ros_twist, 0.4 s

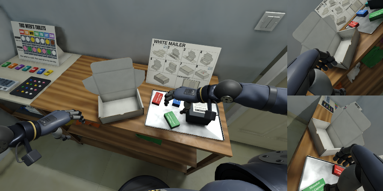R 395 -231 176, 12 12 -98, 70 70 17, 60, tips 15 9 125, 21 84 125, 4 84 125, -13 85 122, -28 87 109. L 399 198 171, 12 -12 -98, -70 70 -17, 60, tips 15 -9 124, 21 -84 125, 4 -84 125, -12 -84 121, -27 -87 109. Base. Head -14 50. Camera 125 -19 635, 62 -16 -77, -24 -97 0

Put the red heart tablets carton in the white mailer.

right_twist: {linear: {x: 0.042, y: 0.003, z: -0.021}, angular: {x: 0.00, y: 0.00, z: 0.02}}
right_gripper: {position: 0.064}
right_thumb: {thumb_x: 0.000, thumb_y: -0.005, thumb_z: 0.000}
right_index: {index_x: 0.000, index_y: 0.005, index_z: 0.001}
right_middle: {middle_x: 0.000, middle_y: 0.007, middle_z: 0.000}
right_ring: {ring_x: 0.000, ring_y: 0.005, ring_z: 0.000}
right_little: {little_x: 0.000, little_y: 0.005, little_z: 0.000}
left_twist: {linear: {x: 0.048, y: 0.019, z: 0.012}, angular: {x: -0.26, y: 0.17, z: 0.16}}
left_gripper: {position: 0.052}
left_thumb: {thumb_x: 0.002, thumb_y: -0.018, thumb_z: 0.000}
left_index: {index_x: 0.000, index_y: 0.008, index_z: 0.000}
left_middle: {middle_x: 0.000, middle_y: 0.001, middle_z: 0.000}
left_ring: {ring_x: 0.000, ring_y: 0.006, ring_z: 0.000}
left_little: {little_x: 0.000, little_y: 0.005, little_z: 0.000}
cmd_vel: {linear: {x: 0.000, y: 0.000}, angular: {z: 0.000}}
head: {pan: 0.00, tilt: 0.00}
